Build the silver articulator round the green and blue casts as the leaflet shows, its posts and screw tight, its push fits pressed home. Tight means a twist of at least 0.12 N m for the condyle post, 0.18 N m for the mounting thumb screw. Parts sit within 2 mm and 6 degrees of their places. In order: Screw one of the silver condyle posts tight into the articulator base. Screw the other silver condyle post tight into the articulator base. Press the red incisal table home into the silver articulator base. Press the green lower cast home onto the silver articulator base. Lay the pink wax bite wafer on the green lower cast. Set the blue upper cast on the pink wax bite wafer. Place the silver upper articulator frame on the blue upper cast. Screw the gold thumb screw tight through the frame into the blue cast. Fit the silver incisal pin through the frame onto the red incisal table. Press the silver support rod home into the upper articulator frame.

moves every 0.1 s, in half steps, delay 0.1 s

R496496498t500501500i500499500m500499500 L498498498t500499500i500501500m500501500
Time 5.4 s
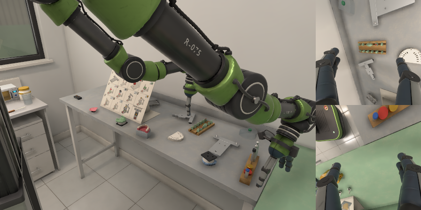C524 R601629384500600500584500554126t500425646i512574647m488574647e544543354 L557615499540588526426548453126t500575645i512426647m488426647e474553447

R502496504503494496500t500509500i500491500m500491500 L491498491498496498500t500491500i500509500m500509500
R516494514508484487500t500512500i500488500m500488500 L478500481494488497500t500488500i500512500m500512500
R525486527512466480500t500511500i500489500m500489500 L457504461487476495500t500489500i500511500m500511500
R529474539515446476500t500510499i500490499m500490499 L435506443479462492500t500489500i500511500m500511500
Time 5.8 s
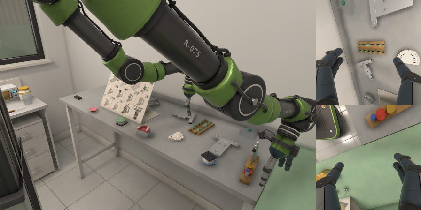C524 R603628386504600503581495558112t500435646i512564647m488564647e543543354 L555616497540588525429547449113t500566646i512436647m488436647e473554446

R519458542512428478500t500511500i500489500m500489500 L414510424473450491500t500489500i500511500m500511500
R498450536504416485500t500511500i500489500m500489500 L400512409467440490500t500489500i500511500m500511500
R476450531497410492500t500512500i500488500m500488500 L391514400465436490500t500489500i500511500m500511500
R457458529494410499500t500511500i500489500m500489500 L387514395463432490500t500490500i500510500m500510500
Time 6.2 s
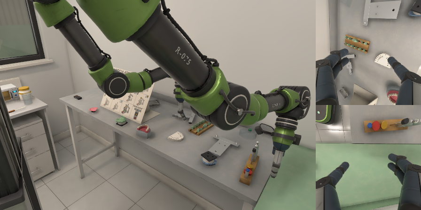C524 R606621393511599513547483586087t500447646i512552647m488552647e537549355 L541618484538590523451540423088t500553646i512448647m488448647e459566438

R443470531494412503500t500511500i500489500m500489500 L384516393463432492500t500491500
R433482532493414505500t500511500i500488500m500488500 L382516391463432494500t500498500i500502500m500502500
R423492529493418507500t500512500i500488500m500488500 L382516391463432496500t500493499i500506499m500506499
R413500527493420511500t500512500i500488500m500488500 L382516393466430498500t500482497i500515498m500515498
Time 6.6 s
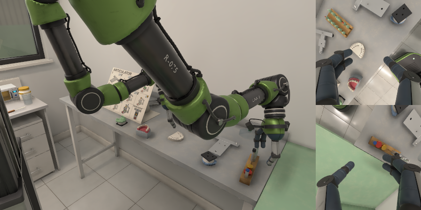C524 R596617399503599513496487599061t500460646i512538647m488538647e527556355 L521620465533593518490522403072t500545646i512456647m488456647e437575424

R406506521496424515500t500512500i500488500m500488500 L384516393466430498500t500494500i500505500m500505500
R403512518496428519500t500505499i500496499m500496499 L386514393468430498500t500505500i500497500m500497500
R405516517500430518500t500516495i500487497m500487497 L391514398472432499500t500511501i500492501m500492501
R412518519504428516500t500504499i500497499m500497499 L400512409474438499500
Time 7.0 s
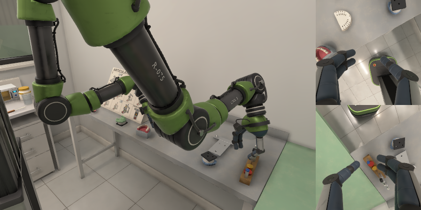C524 R580618403489599508453488588038t500472645i512527646m488527646e517563354 L500623446528595512532503405061t500539645i512461646m488461646e413577407

R422522523509426511500t500514496i500489498m500489498 L421510427480450500500
R433524528515424508500t500496502i500502501m500502501 L443506448486464500500
R442524533517426506500 L468504468492478499500
R449520532519432504500
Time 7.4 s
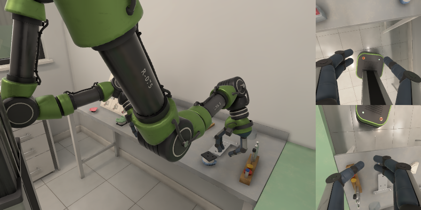C524 R566622407479598506421479557023t500480643i512521645m488521645e508568350 L487625434525597508558492419069t500544645i512457647m488457647e395572393

R461516525514446502500i500502501m500502501 L495502495
R472510517512462501500
R483506508508478501500
L498498498
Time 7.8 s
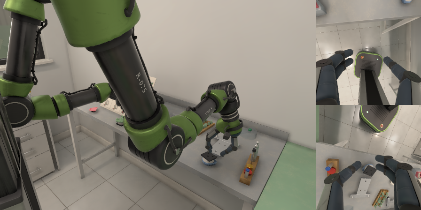C524 R560625412475597506407475528032t500475645i512524647m488524647e503571347 L486625433525597508560491421069t500544645i512457647m488457647e392571392

R496500498
hold
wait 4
R498498496 L498498496
hold
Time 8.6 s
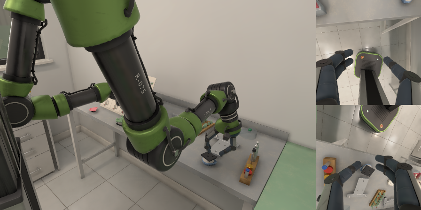C524 R559625412475597507407474525032t500475645i512524647m488524647e502571346 L486625433525597508560491421069t500544645i512457647m488457647e392571391

hold
hold
hold
B503502498
B509506494
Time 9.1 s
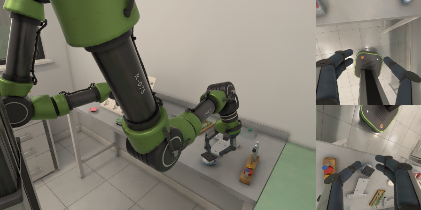C524 R559625412475597507407474525032t500475645i512524647m488524647e502571346 L486625433525597508560491421069t500544645i512457647m488457647e392571391

B518511489
B527517483
B536522478
B543527474
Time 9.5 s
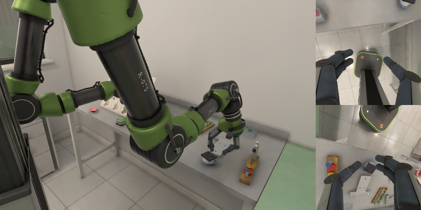C524 R564624414475597508408474528032t500475645i512524647m488524647e505571351 L492625437525596508557491419069t500544645i512457647m488457647e397571400

B549530470
B553532467
B556534465
B558535465
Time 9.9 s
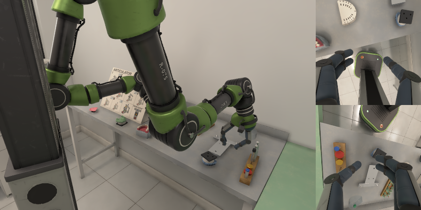C524 R580625425476597510411474536032t500475645i512524647m488524647e515571366 L510625455526596505550491414069t500544645i512457647m488457647e412571425

B557534465
B555533466
B552531468
B547529471
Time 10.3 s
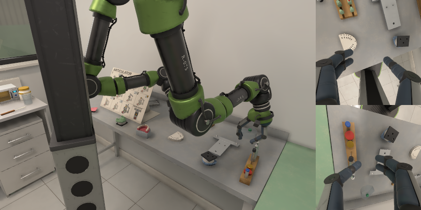C524 R600625435477597512415474546032t500475645i512524647m488524647e529571383 L534625472526597502541491409069t500544645i512457647m488457647e433571452

B541525474
B533521479
B525515484
B516510490
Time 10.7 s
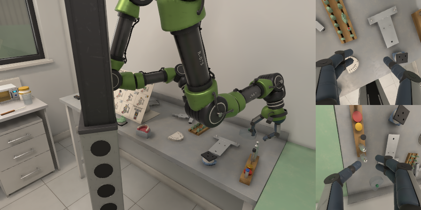C524 R616625441478596514419474552032t500475645i512524647m488524647e541571394 L553625483526597500533491406069t500544645i512457647m488457647e449570471

hold
hold
R496496497
hold
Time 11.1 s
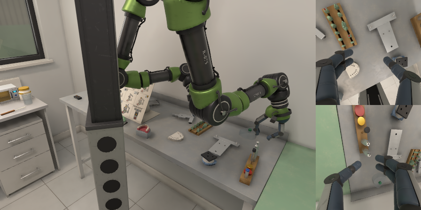C524 R619625442478596515420474554032t500475645i512524647m488524647e543571397 L557625485526597499532491406069t500544645i512457647m488457647e453570475

hold
hold
hold
hold
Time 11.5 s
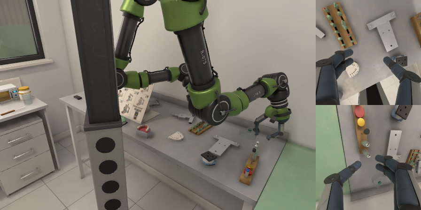C524 R619625441478597515420474554032t500475645i512524647m488524647e544571397 L556625484526597500532491406069t500544645i512457647m488457647e454571475

hold
hold
hold
hold
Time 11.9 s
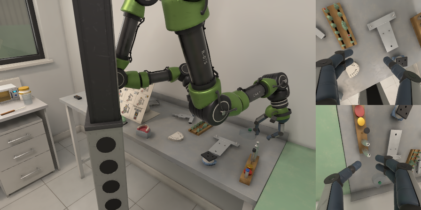C524 R619625441478597515420474554032t500475645i512524647m488524647e544571397 L556625484526596500532491406069t500544645i512457647m488457647e454571475

hold
R494506503
R486514504
R482534504500502500500
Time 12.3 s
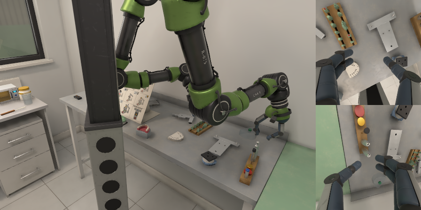C524 R619625442478597515420474554032t500475645i512524647m488524647e544571397 L557625484526597500532491406069t500544645i512457647m488457647e454571475

R484554504
R490572501
R496582500
R498580498
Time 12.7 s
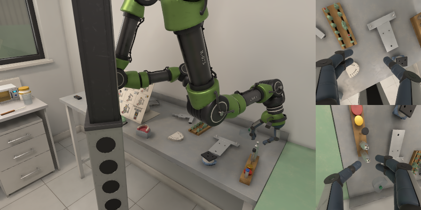C524 R616633442478596515420474554032t500475645i512524647m488524647e542572397 L556625484526596500532491406069t500544645i512457647m488457647e454571475

R500570498
R498550498500500498500
R498530498
hold
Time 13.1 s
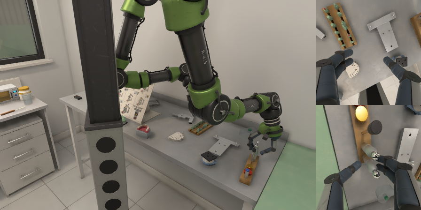C524 R617646442478596515420474554032t500475645i512524647m488524647e544571398 L557625484526597500532491406069t500544645i512457647m488457647e454571475

R498504500
hold
hold
hold
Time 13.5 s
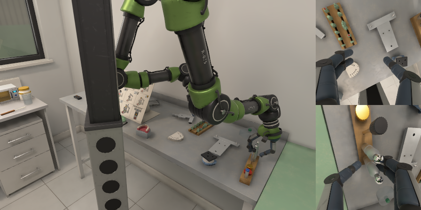C524 R616648442479597514420474554032t500475645i512524647m488524647e544571398 L556625484526597500532491406069t500544645i512457647m488457647e454571475

Rt500503500i500496500m500496500
Rt500504500i500495500m500495500
Ri500495500m500495500
Rt500504500i500495500m500495500
Rt500504500i500495500m500495500
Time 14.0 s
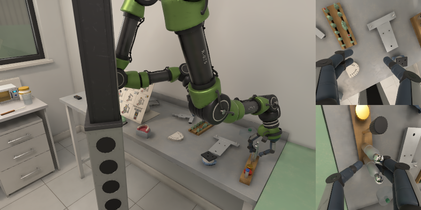C524 R616648442479597514420474554023t500479645i512519647m488519647e544571398 L556625484526597500532491406069t500544645i512457647m488457647e454571475

Rt500504500i500495500m500495500
Rt500504500i500495500m500495500
Rt500504500i500495500m500495500
Rt500501501i500495500m500495500
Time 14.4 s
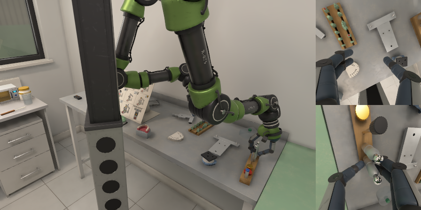C524 R616648442479597514420474554014t500483645i512514647m488514647e544571398 L556625484526597500532491406069t500544645i512457647m488457647e454571475

Rt500502499i500497499m500497499
Rt500507497i500494497m500494497
Rt500513494i500492496m500492496
Ri500492496m500492496
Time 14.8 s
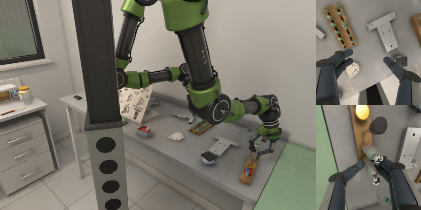C524 R616648442479597514420474554012t500484645i512512646m488512646e544571398 L556625484526597500532491406069t500544645i512457647m488457647e454571475

Rt500513495i500491497m500491497
Rt500512496
R498498498
hold
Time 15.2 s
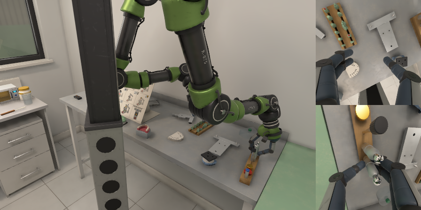C524 R616648442479597514420474554010t500485645i512512646m488513646e544571398 L556625484526597500532491406069t500544645i512457647m488457647e454571475

hold
R498496498
R498494498
R498488500
R500480500
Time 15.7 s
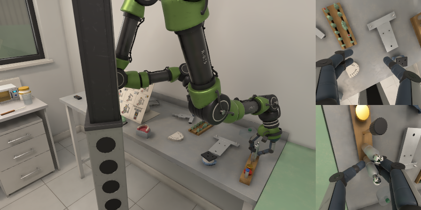C524 R616648442479597514420474554010t500485645i512512647m488513647e543571398 L556625484526597500532491406069t500544645i512457647m488457647e454571475

R500466500
R498454498
R498440498
R498430498
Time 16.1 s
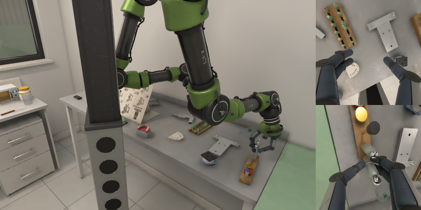C524 R616643442479597514420474554010t500485645i512512647m488513647e543571397 L556625484526597500532491406069t500544645i512457647m488457647e454571475

R500422500
R498422500500498500500
R495430507500492500500
R492444515500482498500
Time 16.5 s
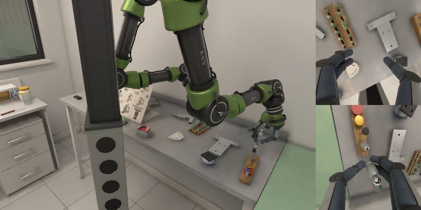C524 R617630442479597515420475554010t500485645i512512647m488513647e542572397 L556625484526597500532491406069t500544645i512457647m488457647e454571475

R486468532500466496500
R481490547499450494500
R477510559499436494500
R474524568499428494500
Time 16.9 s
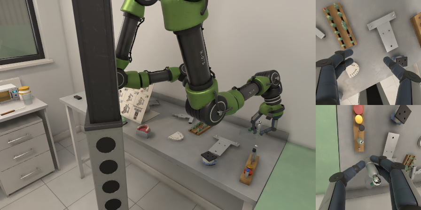C524 R615624447479597510411476539010t500485645i512512647m488513647e541572398 L556625484526597500532491406069t500544645i512457647m488457647e454571475

R472530572499422494500
R472532572500422496500
R472534572500422498500
R474534570500426500500
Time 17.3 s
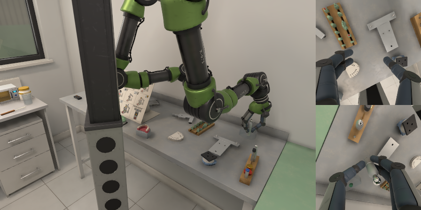C524 R610629459479598499402479496010t500485645i512512647m488513647e540571401 L556625484526597500532491406069t500544645i512457647m488457647e454571475

R477532559500436502500
R481528547500450502500
R487522528500468502500
R492514515500482500500
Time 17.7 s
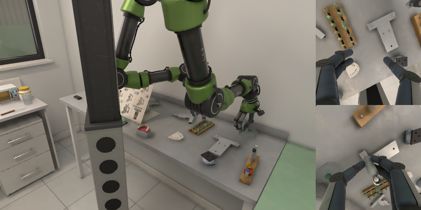C524 R606635470481598490412478458010t500485645i512512647m488513647e541569406 L556625485526597500532491406069t500544645i512457647m488457647e454571475

R497506504
R498502500502498500500
hold
hold
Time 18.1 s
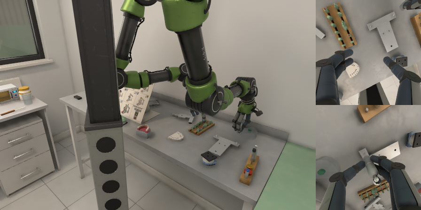C524 R606637472481598488416478451010t500485645i512512647m488513647e542569408 L556625485526597500532491406069t500544645i512457647m488457647e454571475

hold
R500506498
R500514498
R500528498
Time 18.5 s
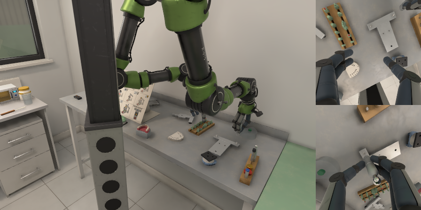C524 R606638472481598489416478451010t500485645i512512647m488513647e542569407 L556625485526597500532491406069t500544645i512457647m488457647e454571475

R500538498
R498540496
R498536496
R498526498502500498500
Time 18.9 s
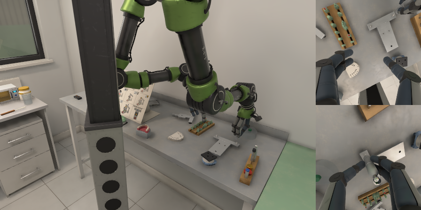C524 R606644472481598489416478451010t500485645i512512647m488513647e543568408 L556625485526597500532491406069t500544645i512457647m488457647e454571475

R498516498
hold
hold
hold
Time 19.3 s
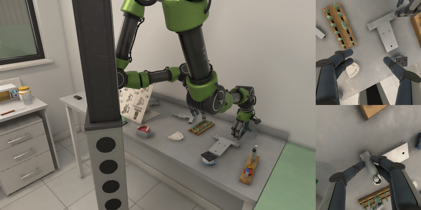C524 R606647472482598489416479451010t500485645i512512647m488513647e543568408 L556625485526596500532491406069t500544645i512457647m488457647e454571475

hold
R500500500
R498502500498500500500
R498504500
R498506500
R500506500
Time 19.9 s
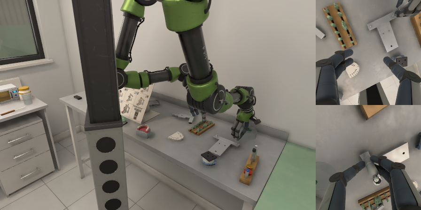C524 R606648472482598489416478451010t500485645i512512647m488513647e543568409 L556625484526597500532491406069t500544645i512457647m488457647e454571475

R500506498
R498506498
R498506498
R498504498
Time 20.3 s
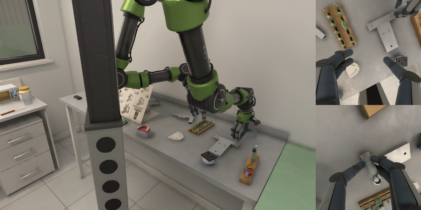C524 R606649472482598488416478451010t500485645i512512647m488513647e544567409 L556625485526597500532491406069t500544645i512457647m488457647e454571475

R500502498
hold
R500500498
hold
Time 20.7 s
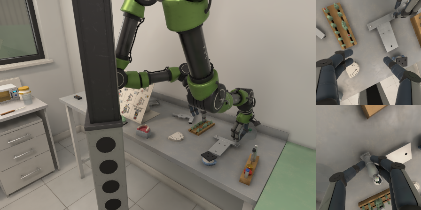C524 R606650472482598488416478451010t500485645i512513647m488513647e544567410 L556625485526597500532491406069t500544645i512457647m488457647e454571475

hold
R500498498500520500500t500510496i500491496
R500498496500546500500t500509496
R499500494500580500500t500508497
R499500494500604500500i500492497m500492497
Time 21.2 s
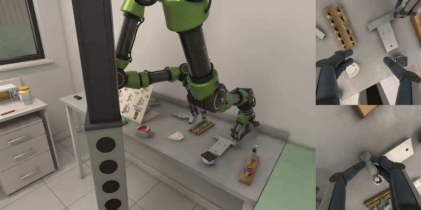C524 R606650472480598492409478465010t500485645i512512646m488513647e544567410 L556625485526597500532491406069t500544645i512457647m488457647e454571475

R499500492500618500500i500493497
R497498492500624500500
R497498492498626498500
R495500493498626498500t500508497
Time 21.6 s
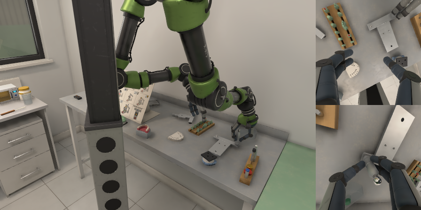C524 R606650471479597508408478533010t500485645i512512646m488512647e545566412 L556625485526597500532491406069t500544645i512457647m488457647e454571475

R495500493498626500500
R495498495500626500500
R493498495500626500500
R493500495498626500500
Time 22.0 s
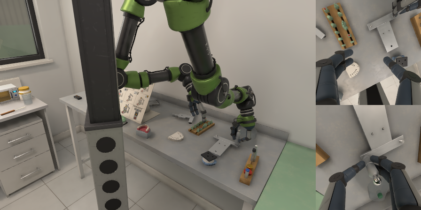C524 R605650471490598520457478588010t500485645i512512646m488512647e548564415 L556625485526596500532491406069t500544645i512457647m488457647e454571475

R494500497498624502500
R494498497500624502500
R494498499500626500500
R494498501500626500500
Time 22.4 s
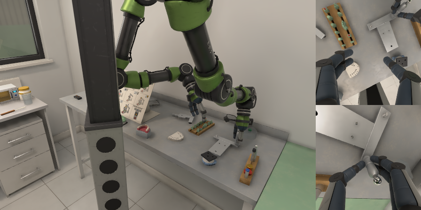C524 R605650471506598521530478593010t500485645i512512646m488513647e550562417 L556625485526597500532491406069t500544645i512457647m488457647e454571475

R494498501500626500500
R494500501500624502500
R494500503500626502500
R496498502500626500500
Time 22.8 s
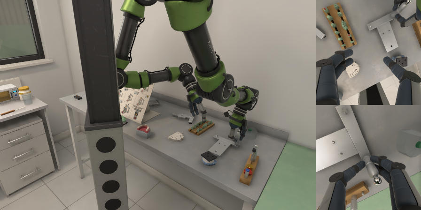C524 R604650471519598510586478546010t500485645i512512646m488513647e552561416 L556625484526597500532491406069t500544645i512457647m488457647e454571475

R496498502500626500500
R498500502502626500500
R498500504502626500500
R500500502502626500500
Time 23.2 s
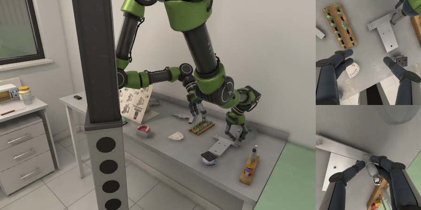C524 R604650472521598494594478473010t500485645i512512646m488512647e551563414 L556625485526597500532491406069t500544645i512457647m488457647e454571475

R500498502500626500500
R502498502500626500500
R502500502500624498500
R504500500502624498500
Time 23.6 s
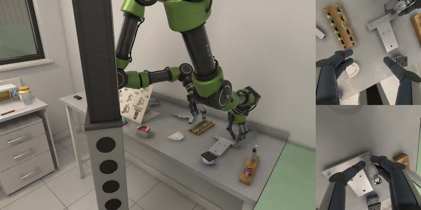C524 R605650472510598480549478416010t500485645i512512646m488512647e549565412 L556625485526597500532491406069t500544645i512457647m488457647e454571475

R504500500502626496500
R504498498500622496500
R504498498500604498500
R502500498500580498500
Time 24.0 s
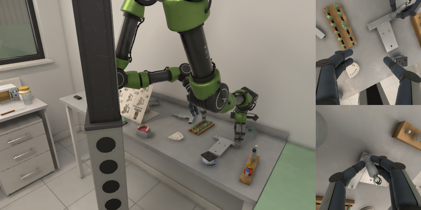C524 R605650472495597478478477405010t500485645i512512646m488512647e546567410 L556625484526597500532491406069t500544645i512457647m488457647e454571475

R502498498500548498500
R500498498500522496500
hold
hold
